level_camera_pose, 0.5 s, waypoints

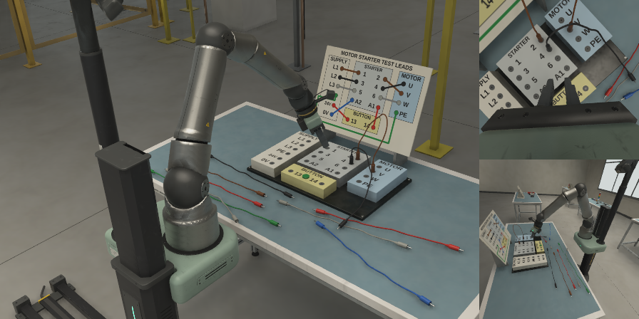R 214 886 1640, 41 91 5, 13 0 -99, 20. Base. Camera 1888, -3 49 87, 100 7 0
R553722660541591505513500401020 B500500500

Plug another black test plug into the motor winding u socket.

R556724625492600496545500411020
